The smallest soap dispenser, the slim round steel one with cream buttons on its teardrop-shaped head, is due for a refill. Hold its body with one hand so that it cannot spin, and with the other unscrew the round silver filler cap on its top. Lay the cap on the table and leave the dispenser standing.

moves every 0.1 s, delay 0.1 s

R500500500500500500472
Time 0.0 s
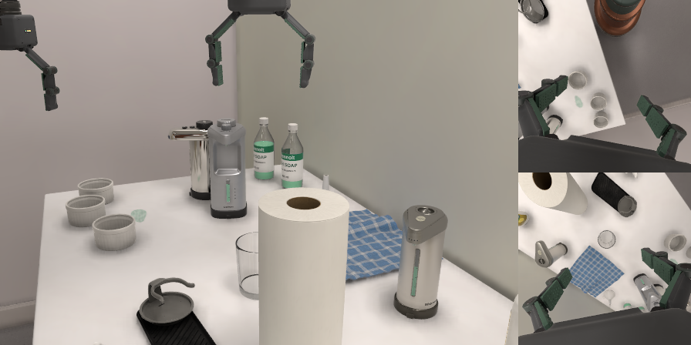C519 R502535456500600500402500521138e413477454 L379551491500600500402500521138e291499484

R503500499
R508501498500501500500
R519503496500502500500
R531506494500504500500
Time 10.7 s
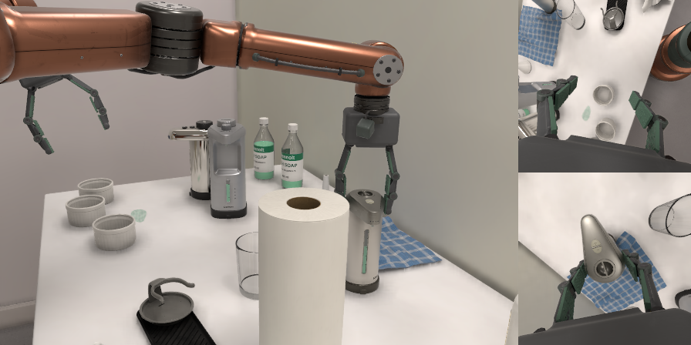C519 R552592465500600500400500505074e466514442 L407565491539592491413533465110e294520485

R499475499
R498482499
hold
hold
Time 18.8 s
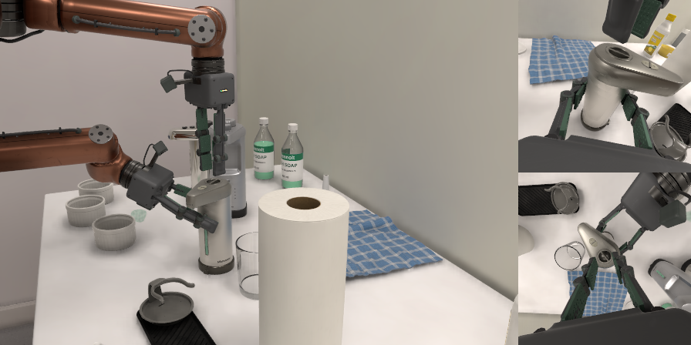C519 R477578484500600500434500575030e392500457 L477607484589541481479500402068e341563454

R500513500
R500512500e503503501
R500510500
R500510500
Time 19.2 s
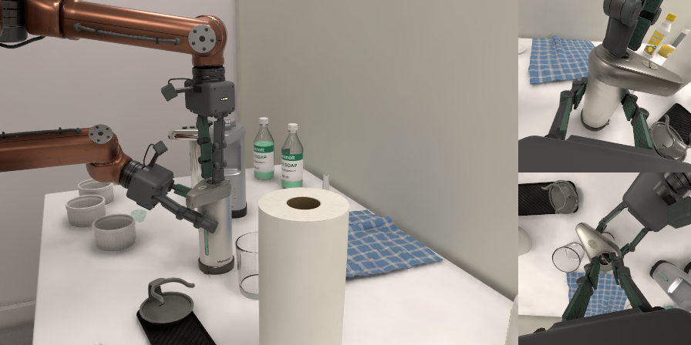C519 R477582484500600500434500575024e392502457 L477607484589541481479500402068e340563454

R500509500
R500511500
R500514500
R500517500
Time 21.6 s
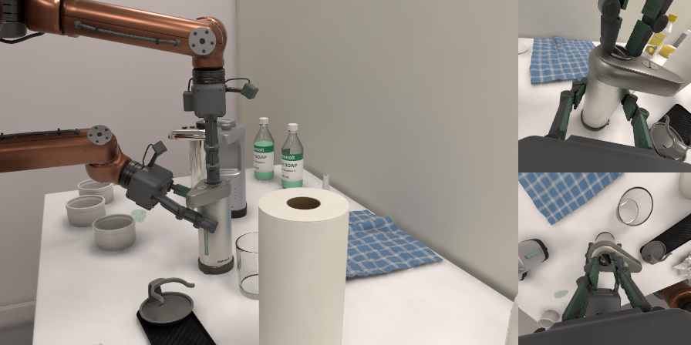C519 R477582484501600501520500402024e393500457 L477607484589541482480500402068e340564454

R499513498499423501500e501500500
R499512498499425501500e501499500
R500509498499437501500e501500500
R499507498499452500500
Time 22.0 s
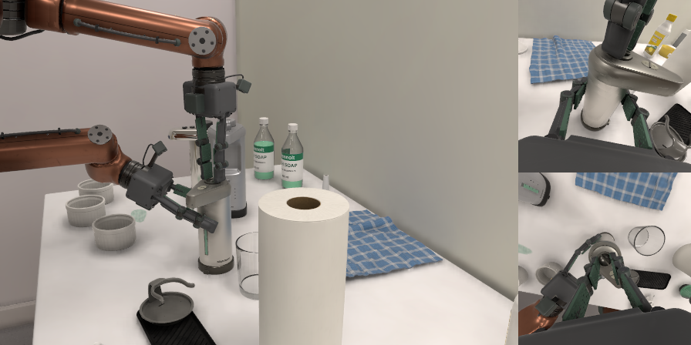C519 R477582484500600501583500445024e393499457 L477607484589541481479500402068e341563454

R500506497499471500500
hold
hold
R500506498
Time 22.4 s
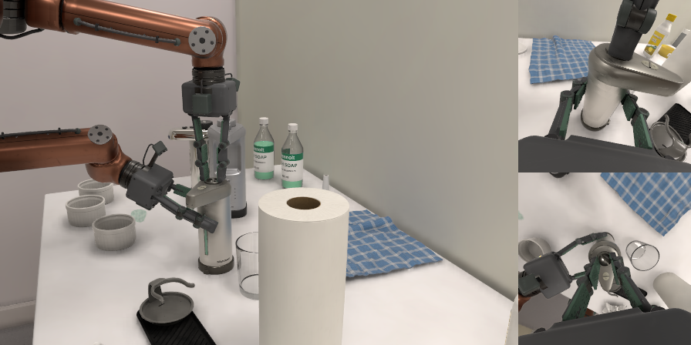C519 R477582484500600501597500474024e393499457 L477607484589541481479500402068e340564454

hold
hold
R500501498499496500500
R500496498499494500500
R500495498499491500500
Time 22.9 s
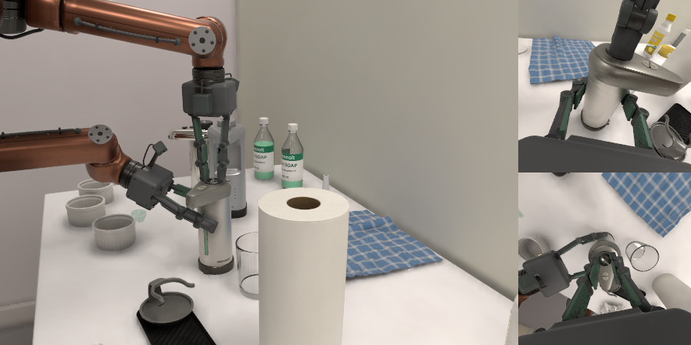C519 R477582484500600500597500477024e393498457 L477607484589541481479500402068e340563454

R500495499500490500519
R499497500500490500500
R499500500500490500500
R500503500500491500500
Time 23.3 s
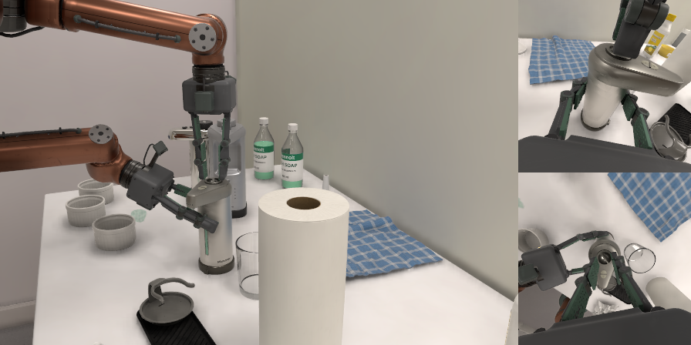C519 R477581484500600500599500486032e393498457 L477607484589541481479500402068e341563454

R500504499500492500500
R500505499500494500500
R500505499500495500500
R499504500500496500500
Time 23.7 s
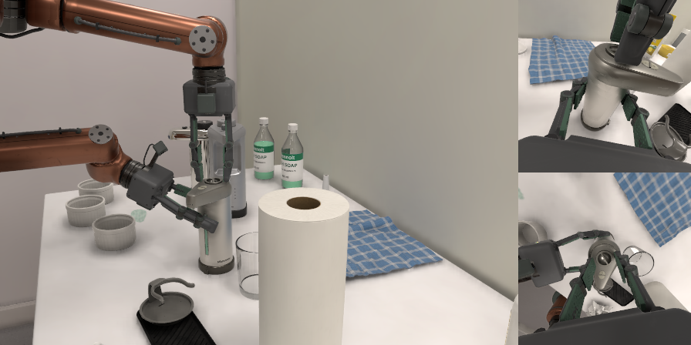C519 R477582484500600500600500494043e393498457 L477607484589541481479500402068e340563454

R499502500500496500500
R499501500500496500500
R500501500500495500488
R500501500500493500500
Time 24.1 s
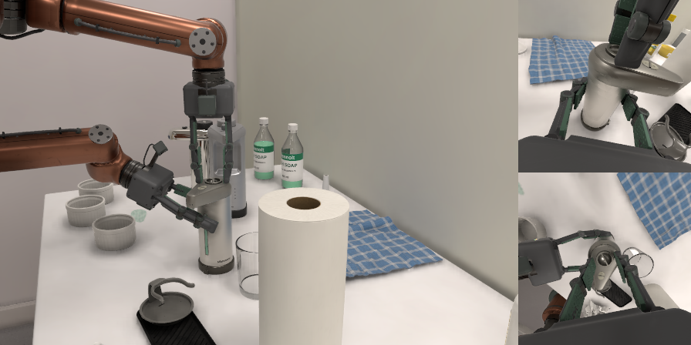C519 R477583484500600500600500499043e393499457 L477607484589541481479500402068e340563454

R500501500500492500500
R500501499500491500500
R500501499500490500500
R500500499500490500500
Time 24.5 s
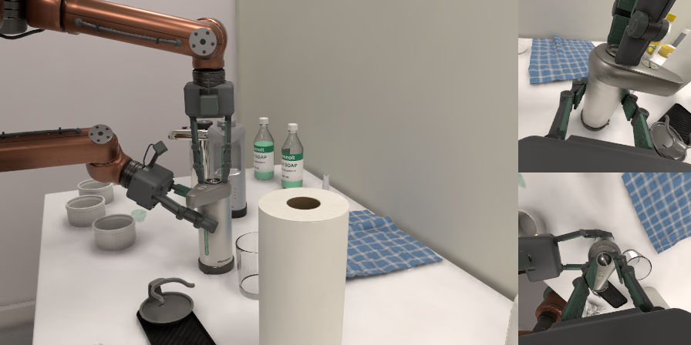C519 R477582484500600500600500507035e393498457 L477607484589541481479500402068e340563454

R500500499500490500500
R500500500500490500500
R499499500500490500500
R499497500500490500500
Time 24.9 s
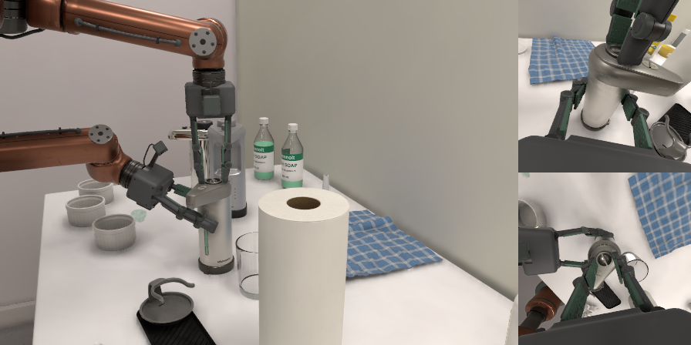C519 R477582484500600500598500517034e393498457 L477607484589541481479500402068e340563454

R499495500500490500500e500493499
R500491499500491500500
R500488499500493500500
R500483500500495500500
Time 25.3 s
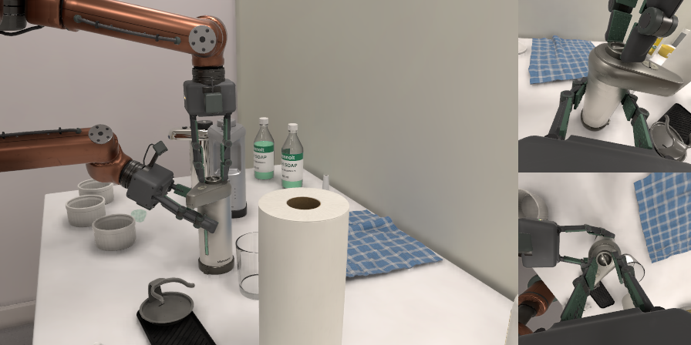C519 R477581484500600500596500527034e393497457 L477607484589541481479500402068e340563454

R500480500
R499483500500498500500
hold
hold
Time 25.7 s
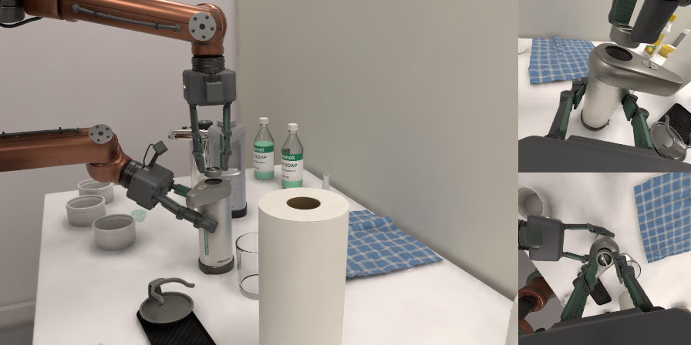C519 R477576484500600500595500531034e393494456 L477607484589541481479500402068e341563454

hold
hold
R502499504500502500500 L500500500500500500535
R505498508500504500500
R511496516500508500500
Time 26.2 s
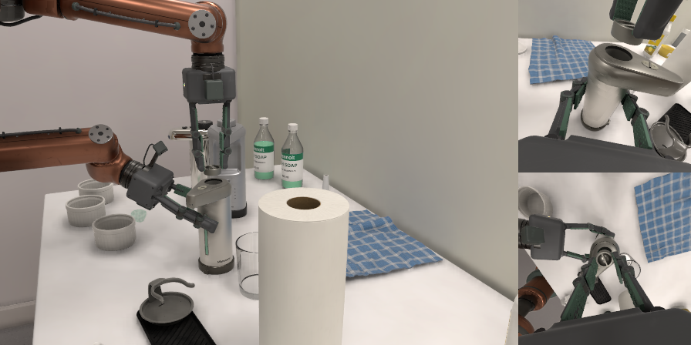C519 R477575484500600500595500531034e393493456 L477608484589541481479500402069e341563454

R516495524500512500500
R522497533500516500500
R525501540501519500500 L499499499
R527511543501522500500 L495497501
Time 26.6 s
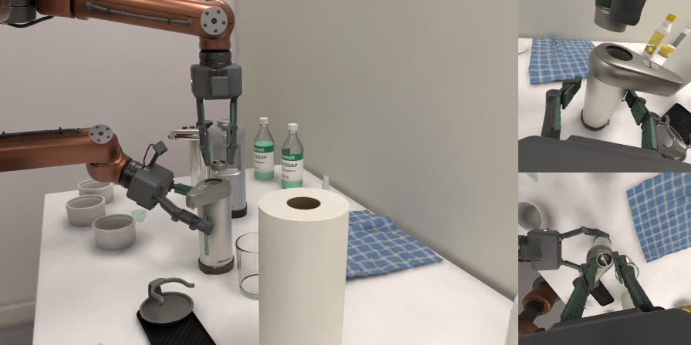C519 R481574490500600499598500521034e399494457 L477608484589541481479500402100e341563454

R527521542501523500500 L489495502
R524533538501524499500 L479490504
R520543532501524499500 L470487506e460510519
R515551525501524499500 L461483508e451510522
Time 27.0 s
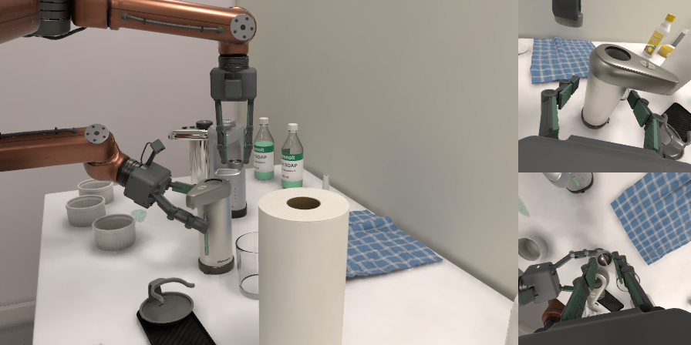C519 R489579503500600499600500498034e412500459 L475606485589541481479500402103e337565456

R511555519502524499500 L455479509e447508522
R508558514501525500500 L452478510e447506519
R506559511501525500500 L454479509e450504516
R504560507501524500500 L461482508
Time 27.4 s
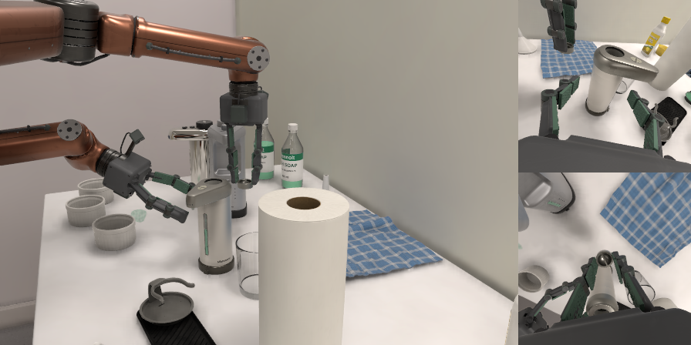C519 R493594510500600499596500473034e421511459 L462601487589541481479500402103e322568462

R503559505501523499500 L470487506
R502556503501522499500 L481491504
R501551502501521499500
R501544501501518500500
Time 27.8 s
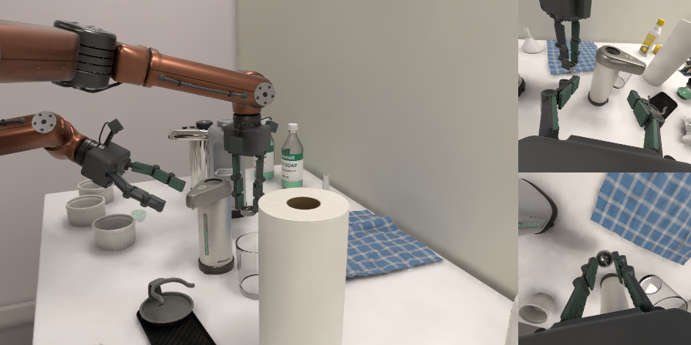C519 R494612512500600499587500451034e427522458 L452596489589541481479500402103e311568465

R500537500501515500500
R500528501501511500500
R500520500500508500500
R500514500
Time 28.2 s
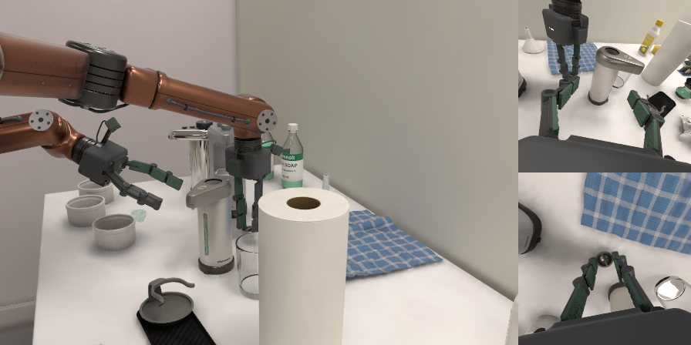C519 R495624512500600500577500436034e430530456 L451596490589541481479500402103e310568465

R500510500
R500507500
R500505500
R499503499
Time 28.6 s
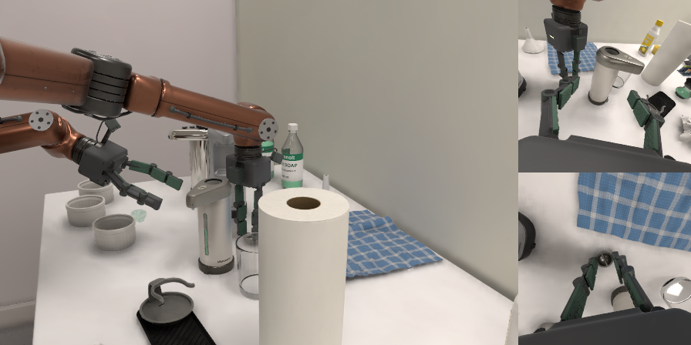C519 R495628512500600499574500433034e432533455 L451596490589541481479500402103e310568465

hold
hold
hold
R500500500
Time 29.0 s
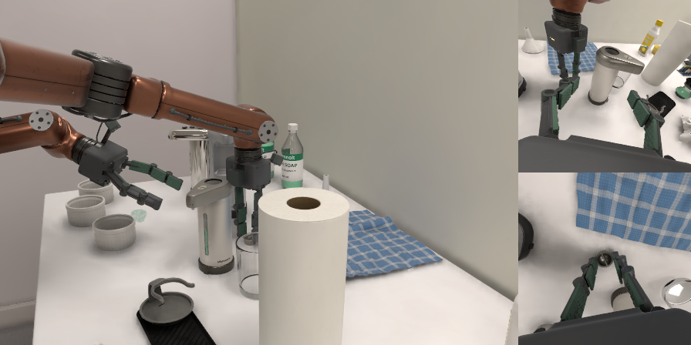C519 R495629512500600500574500433034e432533455 L451596490589541481479500402103e310568465

hold
hold
R500501500
R500502500500500500517
hold
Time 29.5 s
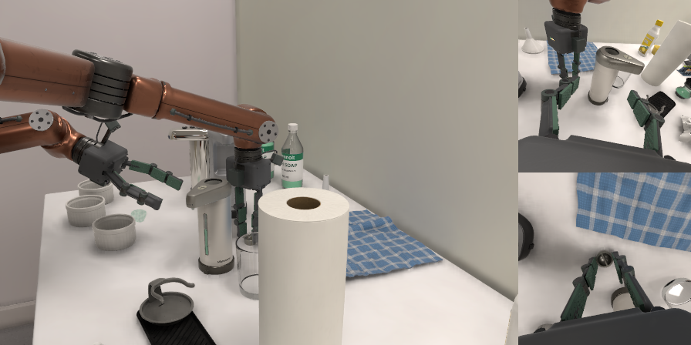C519 R495629512500600500574500433034e433533455 L451596490589541481479500402103e310568465

R500503499
hold
hold
R499499500
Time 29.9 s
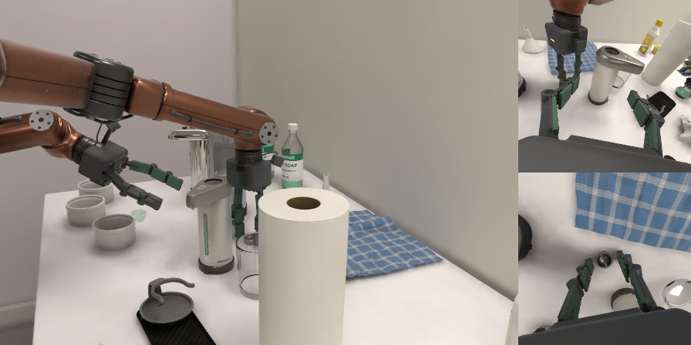C519 R495630512500600499574500433052e433534455 L451596490589541481479500402103e310568465

hold
R499498500
R499496500
R499488500
R500477500501499500540
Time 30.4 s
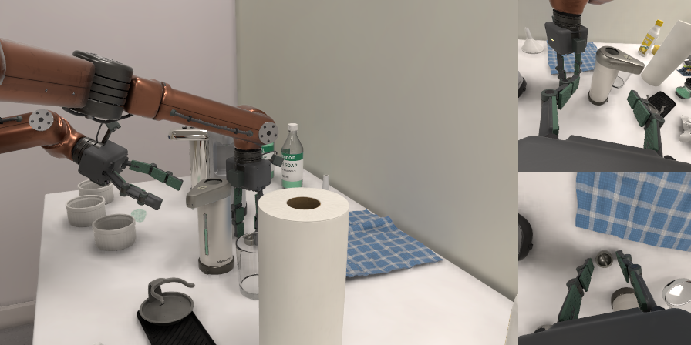C519 R495630512500600500574500433052e433534455 L451596490589541481479500402103e310568465

R500462500500498500540
R500450499500496500540
R499438499500494500540e484459509
R499432497500493500540
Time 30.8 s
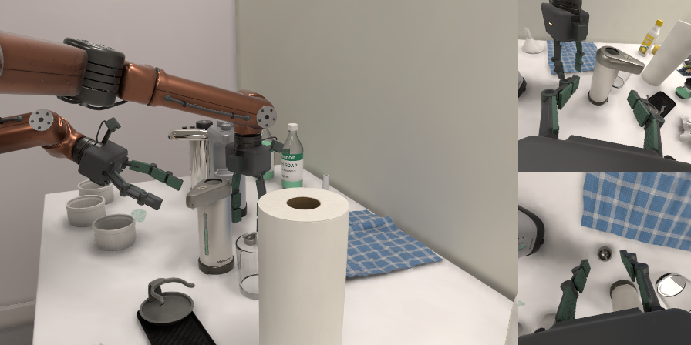C519 R495619512500600500576500435072e429528456 L451596490589541481479500402103e310568465

R497428496500493500534
R496427494499493500500
R493427490499493500500
R491429486499493500500
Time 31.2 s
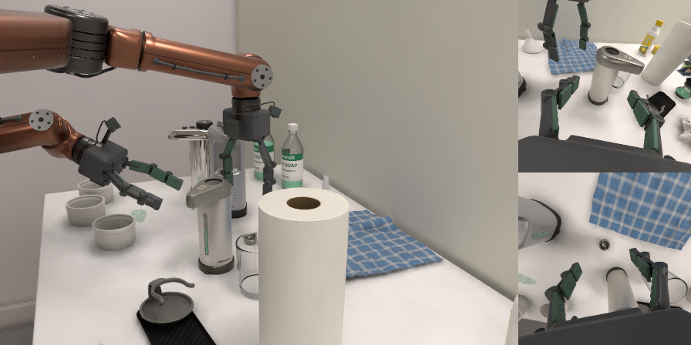C519 R494598511500600501581500441107e424515459 L451596490589541481479500402103e310568465

R486433477499493500500
R480439469499493500500
R473453458499493500500
R468469450499492500500
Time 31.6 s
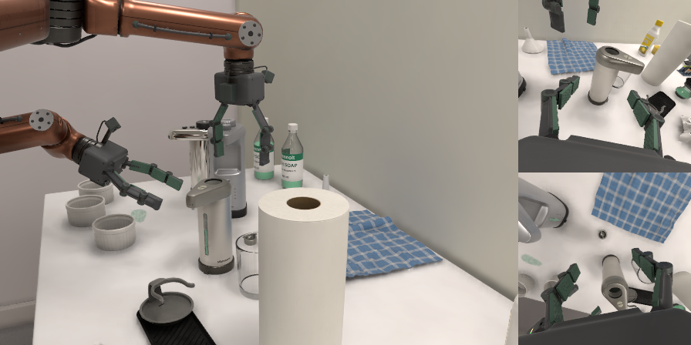C519 R490578505500600501585500447110e415502459 L451596490589541481479500402103e310568465

R467488447499493500500
R469502450499493501500
R475509460499495501500e466496495
R482512471499496501500e476499496
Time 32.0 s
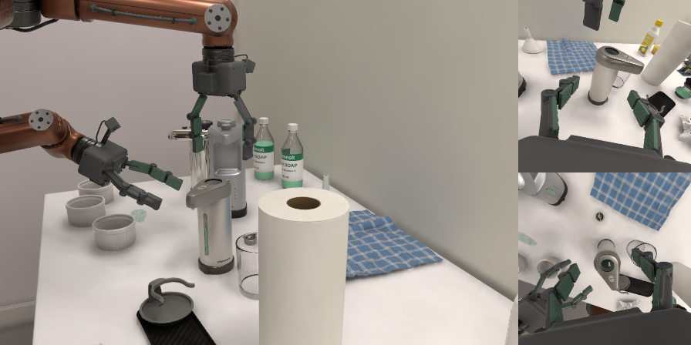C519 R481573490500600501589500453110e399496458 L451596490589541481479500402103e310568465

R489509483
hold
R497502496
R499501498
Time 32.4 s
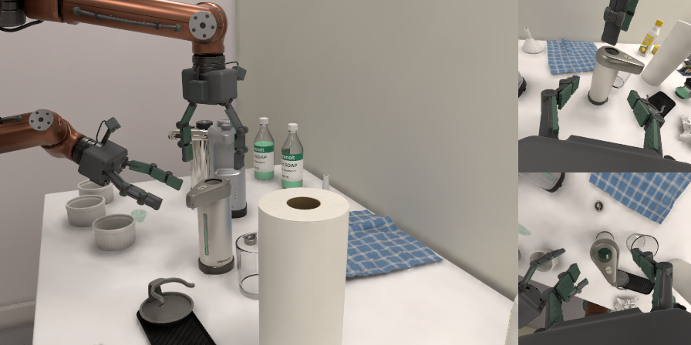C519 R477576484500600501590500456110e393496457 L451596490589541481479500402103e310568465

hold
hold
R500510500500500500487
R500522500
R500536500
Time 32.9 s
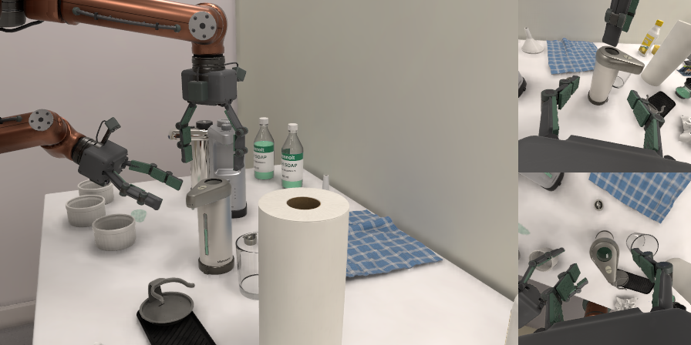C519 R477576484500600500590500456110e393496457 L451596490589541481479500402103e310568465

R500544500500500500460
R500543500500500500460
R500537500500500499460
R500525500500500499460
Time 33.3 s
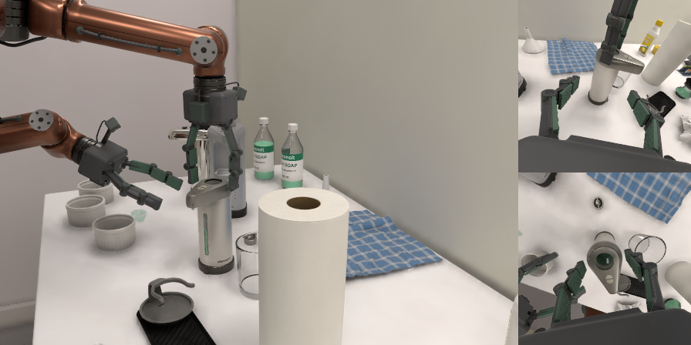C519 R477588484500600500590500456080e394503458 L451596490589541481479500402103e310568465

R499516499500500500490
R499514499499500500490
R499512499499500501490
hold
